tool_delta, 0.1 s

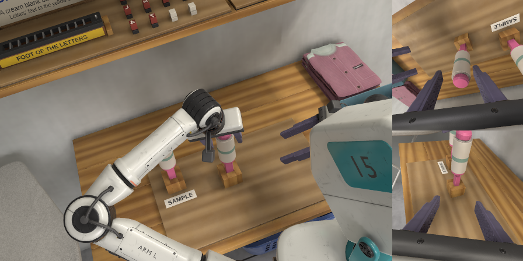R 120 921 657, -79 60 11, 13 0 99, 76. L -44 830 628, 11 92 37, -99 14 -4, 66. Camera 1095, -11 77 62, 99 14 0

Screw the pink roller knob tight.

R500500500500500500500 L505497489506484500500
